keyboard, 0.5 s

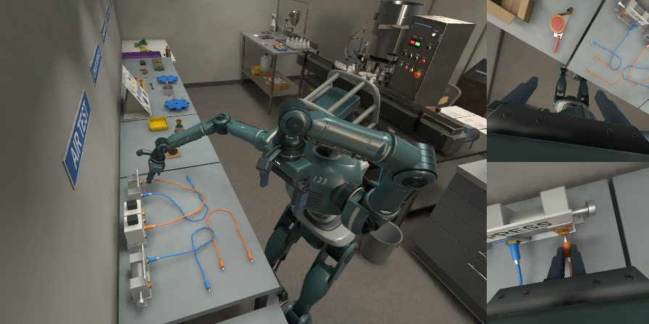R -429 900 1085, -40 91 -13, -33 -1 94, 12. L 110 451 503, 0 100 0, -59 0 81, 110. Base. Camera 952, 3 58 82, 100 -5 0

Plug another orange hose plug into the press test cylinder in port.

R> a8 r1 s3 j1 x12
